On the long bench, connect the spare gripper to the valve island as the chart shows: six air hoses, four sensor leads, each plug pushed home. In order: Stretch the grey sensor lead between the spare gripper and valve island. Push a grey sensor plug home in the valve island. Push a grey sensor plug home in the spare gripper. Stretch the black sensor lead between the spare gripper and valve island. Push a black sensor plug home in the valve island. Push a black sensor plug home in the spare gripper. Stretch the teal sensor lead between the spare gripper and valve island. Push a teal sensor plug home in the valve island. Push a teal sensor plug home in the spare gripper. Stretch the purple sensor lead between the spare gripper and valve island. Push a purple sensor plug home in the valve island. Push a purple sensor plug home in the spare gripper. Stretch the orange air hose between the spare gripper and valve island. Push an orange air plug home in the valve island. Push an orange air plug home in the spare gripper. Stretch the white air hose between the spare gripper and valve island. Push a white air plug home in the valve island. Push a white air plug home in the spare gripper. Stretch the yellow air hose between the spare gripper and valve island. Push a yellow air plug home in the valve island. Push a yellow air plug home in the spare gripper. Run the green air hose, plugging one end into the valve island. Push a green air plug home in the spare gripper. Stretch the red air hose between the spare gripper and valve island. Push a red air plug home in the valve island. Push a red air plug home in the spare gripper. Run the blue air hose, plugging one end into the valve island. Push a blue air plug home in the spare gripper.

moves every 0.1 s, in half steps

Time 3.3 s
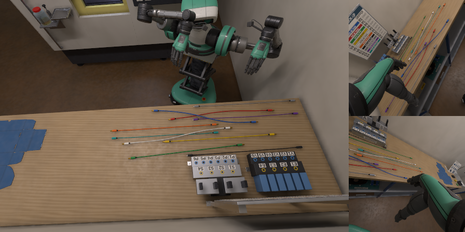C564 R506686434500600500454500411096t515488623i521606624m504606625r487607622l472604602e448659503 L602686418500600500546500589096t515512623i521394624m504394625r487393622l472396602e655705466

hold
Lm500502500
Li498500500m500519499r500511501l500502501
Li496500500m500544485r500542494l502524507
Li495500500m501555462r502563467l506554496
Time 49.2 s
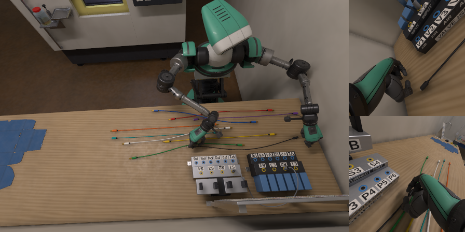C564 R525743315508595470407496462004t517533607i518561608m506543574r490541565l479539559e480690392 L676739321534594503492499600006t517468606i518438608m506456574r490460566l479461560e683707424

R487486499516456522500
R487490501516454523500
R487492501516454523500e484484513
R487492501518454521500
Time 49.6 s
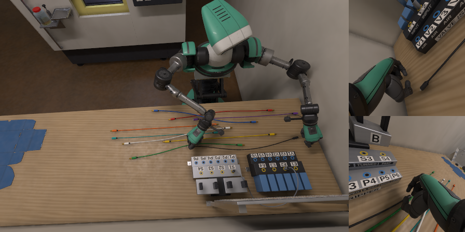C564 R522741315499598482426488434005t517533607i518561608m506543574r490541566l479539559e476687395 L676739321534594503492499600006t517468606i518438608m506456574r490460566l479461560e683707424

R489492500518454521500
R489494500518452523500
R489494500516452523500
R490494502516454522500
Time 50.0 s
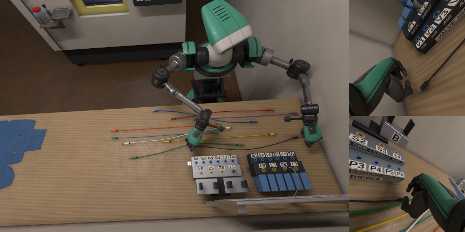C564 R519740316487599493454488412005t517533607i518561608m506543574r490541566l479539559e473685398 L676739321534594503492499600006t517468606i518438608m506456574r490460566l479461560e683707424

R488492503516454522500
R488494503518454523500
R488494503518454523500
R490494502518452521500
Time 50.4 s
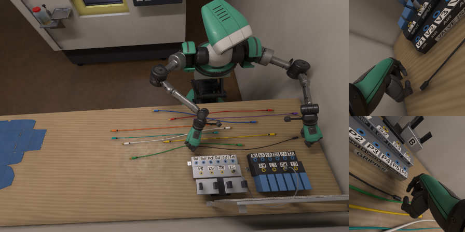C564 R517739316473596498487495401005t517533607i518561608m506543574r490541566l479539559e470684400 L676739321534594503492499600006t517468606i518438608m506456574r490460566l479461560e683707424

R490494502515456520500
R492494501510472513500
hold
R500498500501498502500
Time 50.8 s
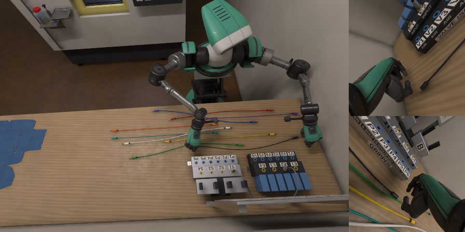C564 R515738316466594499504500400005t517533607i518561608m506543574r490541566l479539559e469684401 L676739321534594503492499600006t517468606i518438608m506456574r490460566l479461560e683707424

hold
R503502501 L498500501499498498500
R507506501500500511500 L491504504502494488500
R515510500499502522500 L482510508504492479500
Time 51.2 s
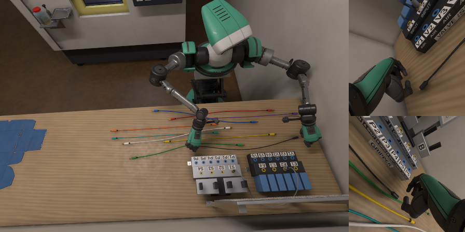C564 R516739316461592499504500400005t517533607i518561608m506543574r490541566l479539559e470684400 L675740322539592505490499599006t517468606i518438608m506456574r490460566l479461560e683707424

R522512500498502527500 L476512510504490474500
R522512500499502529500e551486476 L476514510503488472500
R519512498499502529500 L476514510505488472500
R519510498499502529500 L476512510505488472500
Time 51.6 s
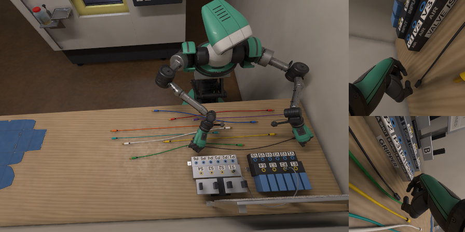C564 R519741316444583499502500400005t517533607i518561608m506543574r490541566l479539559e480681395 L671742324555583511482499598006t517468606i518438608m506456574r490460566l479461560e680708420

R520514500499500529500 L476512510505488472500
R520512500498500527500 L475512508506488473500
R513506499499500518500 L484508504503492481500
R504502500 L494502502
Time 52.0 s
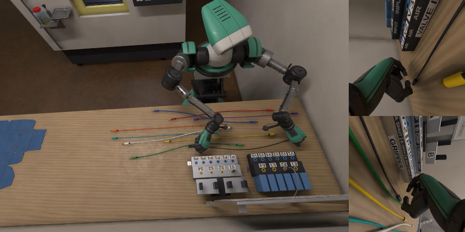C564 R522743316432573499502500400005t517533607i518561608m506543574r490541566l479539559e489682391 L668744325566573517475500597006t517468606i518438608m506456574r490460566l479461560e676709414

hold
hold
hold
hold
R500520500 L500520500500504500500
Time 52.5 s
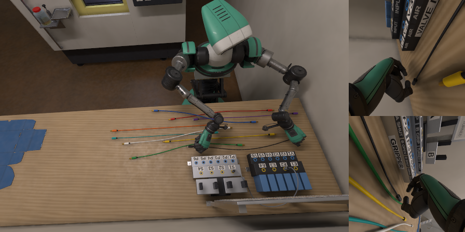C564 R522743316432573499502500400005t517533607i518561608m506543574r490541566l479539559e489682391 L668744326566573517475500597006t517468606i518438608m506456574r490460566l479461560e676709414

R498538501 L499538503500506500500
R498544501 L499544503502506499500
R500534500t500503500i500497500 L501534502500504500500t500497500i500503500e504504505
R500522500t500505500i500495500 L501520502t500495500i500505500
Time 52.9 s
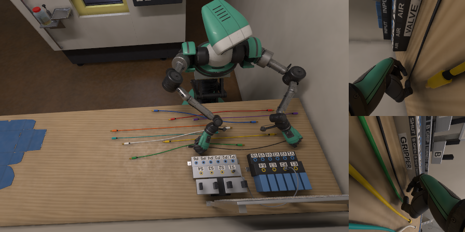C564 R522751316432573499502500400004t517533607i518561608m506543574r490541566l479539559e490685390 L668752326567573515479500598005t517467606i518439608m506456574r490460566l479461560e677711415

R500512500i500495500 L501508502i500505500
Ri500495500 L498504501i500505500
Ri500495500 Li500505500
Ri501495500 Lt500499500i501505500
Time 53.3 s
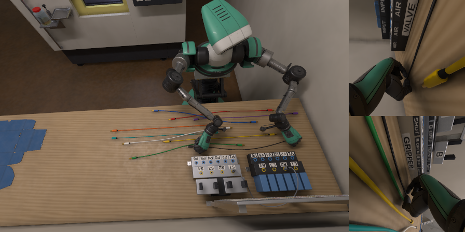C564 R522752316432573499502500400000t516536607i519555608m506543574r490541566l479539559e490686390 L668752326567573514479501598000t517463606i518444608m506457574r490460566l479461560e677711416

Rt502503500i501495499 Lt500498500i501505500
Rt502504500i501495499 Lt500497500i501505499
Rt502500499i501495498 Lt500496500i501506499
Rt502508495i501492495m500500499r500500499l500501499 Lt500495499
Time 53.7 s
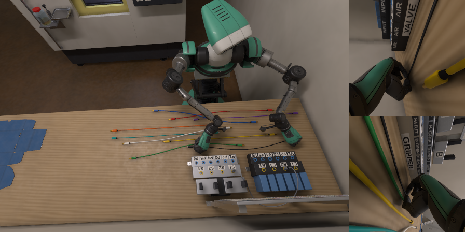C564 R522751316432573499502500400000t516537607i519552609m506543574r490541566l479539559e490686390 L668752326567573514479501598000t518462607i519446609m506457574r490460566l479461560e677711416

Rt503517490i503485489m500500497r500500497l500500498 Lt500495499
Rt504524485i505481484l501500497 Lt501495497i501506497r500500499
Rm500500497r500500497l501500497 Lt502487491i503514491m500500497r500500497l500500498
R498500501m500500497r500500497 L500502500t503479485i504520484
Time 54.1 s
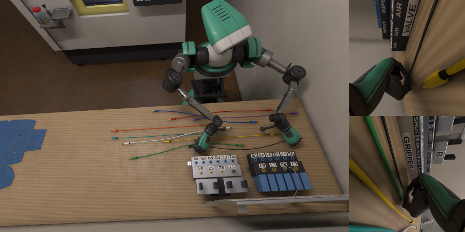C564 R522752316432573499502500400000t516538606i519551608m507543571r490541563l479539556e490686390 L668752326567573514479501598000t518460607i519447609m507456573r490460565l479461559e677711416

R498468505i505480484m500500497l500500498 L501470506t503478484i505521483m500500497r500500497l501500497
R498430512500502500500m500500497r500500497l500500498 L498430512m500500497r500500497
R501402517499504498500m500500497l500501498 L496402517499498503500m500500497r500500497l501500498
R506404519498508496500t504519487i504483486m500500497r500501497l500501498 L493404518498494505500t503481487i504518487m500500497r500500497l500500498
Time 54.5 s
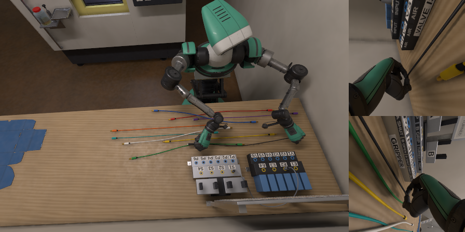C564 R522740318432573499501500400000t516538607i519551608m507543567r491541559l479539554e488680392 L668741328566573514479500598000t518460607i519448608m507456569r490460562l479461556e678708417

R512418519497514493500t503515491i503486490m500500497l500501498 L486418517496488506500t502486490i503514490m500500497r500500497l500500498
R520430516495522489500t502511494i502489493m500500497r499501497l500501498 L479430511493480509500t501489493i502511493m500500497l500500498e487472486
R526442515493530483500m500501498 L473442507491474515500i502512492m500500497r500499497l500499498
R533450516490538481500r499501498l500501499 L466448508488468518500m500500497l500499498
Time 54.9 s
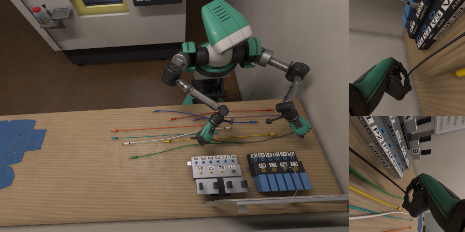C564 R525726322439579506486497401000t517537607i520551608m507544563r490542556l478541551e490675394 L664726331559579518467503594000t518460607i520447608m507456565r491460559l479460553e676703414

R534454518489542479500m500502499r500502499l500501499 L463452509486466519500i502511493m500499498l500499498
R536456519491542478500 L463454511486466519500t501488492i502512492m500499498r499499499
R535456520491540478500e544474505 L465456510486466519500t501489493i502511493l500499499e471476478
R535456520490540481500e547462513 L465456509486464519500r499499499e474452485
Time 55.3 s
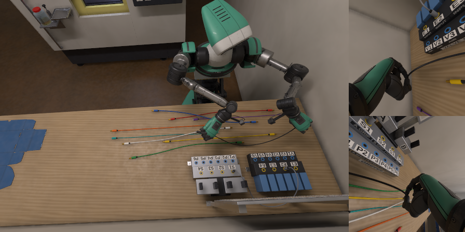C564 R533717326455588515458494410000t516537607i520551608m507546562r490543555l478542550e498672393 L656718333542588523445505583000t518460607i519448608m507455563r490459557l478459551e671699409

R536456517489540479500t503513493i502488492e548462515 L465456509485466522500r500498499e478432494
R536458517489538479500t503512493i502489492e539476510 L466456508485468522500t502488492i503512492e478432500
R538460512488534477500 L470460502483472522500t502486491i503514491e482450499
R541464504487528475500i502489493 L475464493482474523500i503513491e486472497
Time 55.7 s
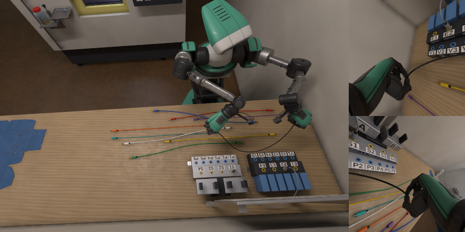C564 R541709329474595517435495425000t516537607i519551608m507546562r490543555l478542550e506666396 L648709334524595521427504568000t518460607i519448608m507455562r490457556l478458551e666687409

R543470495486520473500 L481470482480480524500t501489493i502511493e489482500
R547474489484514472500 L489472474476486525500e499482507
R550478481479508470500 L496476465472492527500e507490510
R555480472476502469500 L502478458471496528500
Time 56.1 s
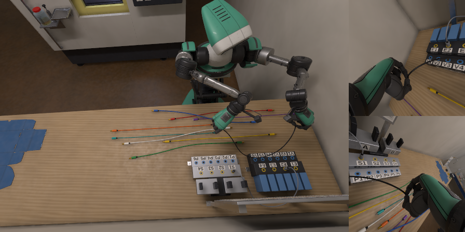C564 R552704326495600508426501433000t516537607i520551608m507546562r490543555l478542550e509666396 L645704328504600506419500559000t518460607i520448608m507455562r490457556l478458551e666684410

R559484464474494470500t503513493i502488492 L507484449466500528500t501488492i501512492
R560488457473490468500 L512488441464504528500t501485491i502513491
R560492453471486467500t503515491i503486490 L515492437462506529500t502483489i503515489
R559494451469486468500t503517489i503485488 L516494435462508527500t502481487i503517487
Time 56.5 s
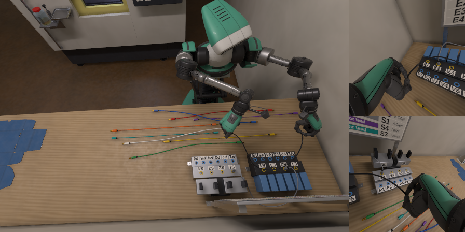C564 R565701317517598490431505428000t516537607i519551608m507546562r490543555l478542550e509668395 L645701316484597484420497561000t518460607i519448608m507455562r490457556l478458551e669687411

R562494452469484468500t504519488i504483487 L516494435460508528500t503479485i504519485
R562494452469484468500t504521486i504481485 L516494435460508528500t504478483i505520483
R558500452471486469500t505523484i505480483 L516500435463506526500
R552508454473488472500 L514508435466506523500
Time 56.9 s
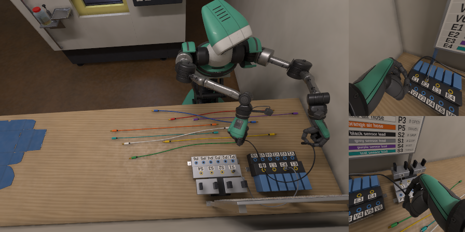C564 R579699307539588474440503420000t516538607i519551608m507546562r490543555l478542550e509671393 L648700301464585461424498565000t518460607i519448608m507455562r490457556l478458551e672693412

R543520458477490477500 L511520439471506519500
R533532464481490482500 L508530442476504515500i505520484
R522544469488494488500 L505540446483502512500
R512556473492496492500 L504552448490502507500
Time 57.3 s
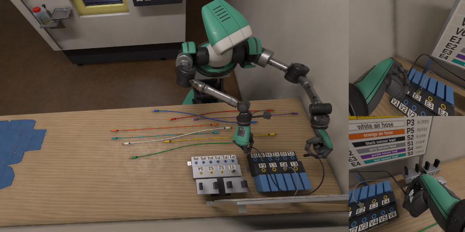C564 R586705299552578466445501416000t516538607i519551608m507546562r490543555l478542550e509677390 L649705289453573450426499568000t518460607i519448608m507455562r490457556l478458551e671699410

R508566477496498495500t505521485i505481484 L503562451
R503568481t504517489i504484488 L502564454
R500546489t503513492i503488492m500500499r500501499l500501499 L500544470
R498518496t502512493i502489493r500500499
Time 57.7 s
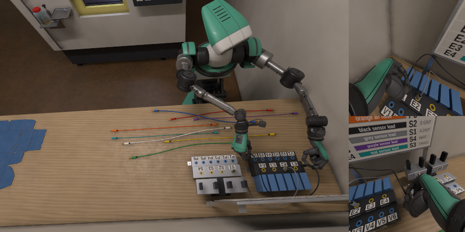C564 R588717295554577466446501416000t516537607i519551608m507546562r490544555l478542550e509682388 L649716280452571449427499568000t518460607i519448608m507455562r490457556l478458551e665704405

Rl500500501 L501500502t503479485
Rm500500501r500500501 Lt503483489i504516489m500499499r500499499l500499499
Lt502487492i503512492
Lt501489493i502511493
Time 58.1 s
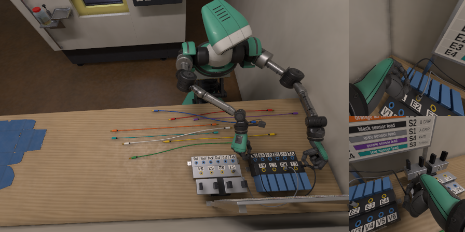C564 R588717295554577466446501416000t517537607i520551608m507546562r490544556l478542551e509682388 L649716280452571449427500568000t518460607i519448609m507454562r490456555l478458550e665704405

Rt502512493 L499500498
L497498499m500500501
hold
Lr500501500l500501501
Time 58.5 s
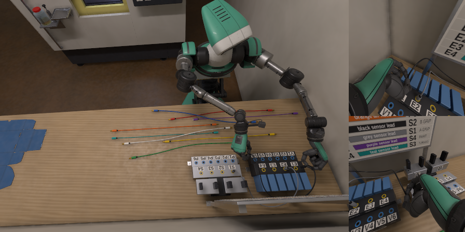C564 R588717295554577466446501416000t517537607i520551608m507546562r490544556l478542551e509682388 L649716280452571449427500568000t518460607i520448609m507454562r490456555l478457550e665704404

hold
hold
L498512501
L496524502
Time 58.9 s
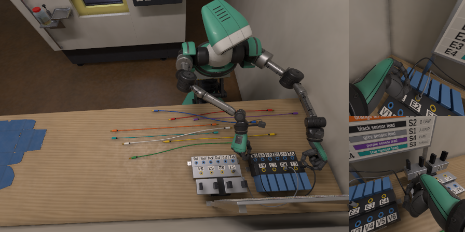C564 R588717295554577466446501416000t517537607i520551608m507546562r490544556l478542551e509682388 L649718280452571449427500568000t518460607i520448609m507454562r490457555l478458551e665704404

L494534502e507510506
L494532502e507506506
L496526502
L501522502
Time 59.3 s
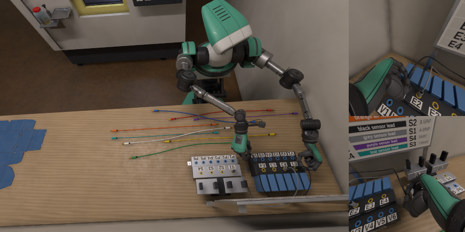C564 R588717295554577466446501416000t517537607i520551608m507546562r490544556l478542551e509682388 L648724280452571449427500568000t518460607i520448609m507454562r490457555l478458551e666706405

L500512500
L500504500
Lt501486491i502513491
Lt501484489i502515489
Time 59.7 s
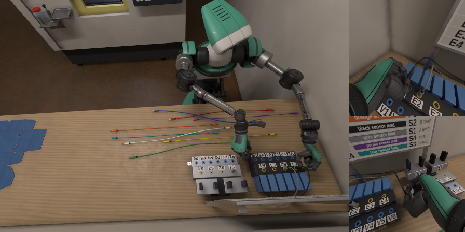C564 R587717295554577466446501416000t517537607i520551608m507546562r490544556l478542551e509682388 L648725280452571448427500568000t518460607i519448608m507454562r490457555l478458551e666706406

Lt502482488i503517488
L500506500t503480486i504518486
L501512497t503478484i504520484
L501518497500498500500t504477483i505520483
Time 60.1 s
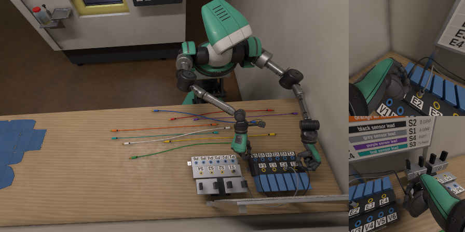C564 R587717295554577466446501416000t517537607i520551608m507546562r490544556l478542551e509682388 L648725280452571448427500568000t518460607i519448608m507454562r490457555l478458551e666707405

L501524497
L501528497
L501534497i505520484
L501538497t503478484
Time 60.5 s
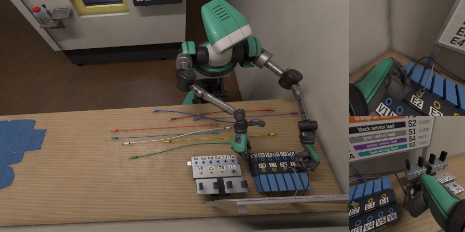C564 R587717296554577465446500416000t517537607i520551608m507546562r490544556l478542551e509682388 L648727280452570447426500568000t518460606i519448608m507454562r490457555l478458551e666708405

L502538495
L502538495
hold
Lt503478485
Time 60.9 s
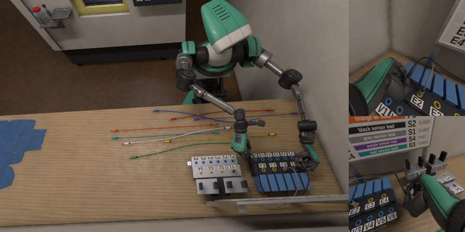C564 R587717296554576465446500416000t517537607i520551608m507546562r490544556l478542551e509682388 L648727280452570447426501568000t518460606i519448607m507454562r490457555l478458551e666708405

hold
hold
R485502489498502501500 L503524497
R468502485497506499500 L504512498i505520486m500501500r499500500
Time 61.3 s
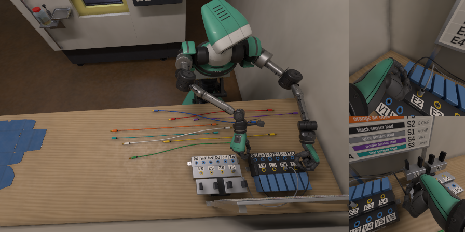C564 R585717295554576464445500417000t517537607i520551608m507546562r490544556l478542551e509682388 L648727280452570447426500567000t518460606i519448607m507454562r490457555l478458551e666708405

R458502483498506496500 L503508497t502485491i503513491m500501503r500501502l501500501
R459500485498506496500 L501506497t500499497i500498497r500501504l501501503
R458498488499506498500 Lt500510501i499488500m500503508r500502508l501503506
R456498488497508499500 Lt499513502i498486500m499501509r500501505l501502507
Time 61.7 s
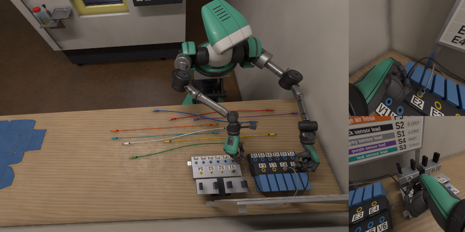C564 R576717292554575461441500419000t517537607i520551608m507546562r490544556l478542551e502682388 L648728279452571448426500567000t518465606i519441607m507457568r490459561l478461556e666708405

R456500488497506499500 Lt499514504i498487502
R456500488498506496500 L501498502t499505500i499495501m500499504r500500502
R456500488498506496500 L504492505t500500499i500500501l500500501
R457500490499508498500 L507486512i500502500m500500501r500500502
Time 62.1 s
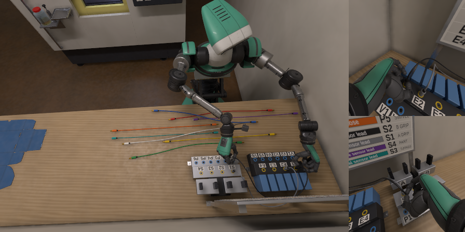C564 R568717289553573457438500422000t517537607i520551608m507546562r490544556l478542551e497682389 L649727280453571448426500567013t517473607i517433608m506457574r490459564l479461559e667708406

R457500490497508499500 L511474521500502500500r500500502
R459498489497506497500 L508466529
R460500487498506496500 L485466532502504499500
R463502485499506498500 L454474530503508497500e514486513
